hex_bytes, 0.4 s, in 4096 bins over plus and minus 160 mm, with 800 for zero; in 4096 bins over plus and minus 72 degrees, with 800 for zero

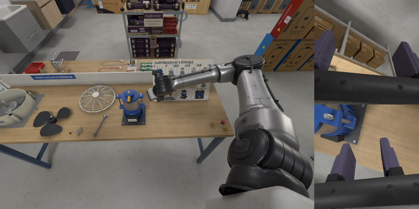R -16 560 493, -26 87 42, 89 4 46, 42. L -462 216 -50, 0 100 3, 88 -1 48, 94. Base. Head -62 52. Camera 805, 0 79 61, 100 0 0

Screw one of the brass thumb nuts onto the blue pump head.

4FBBC58A47E77498408E8800800800800800800000800800800800800
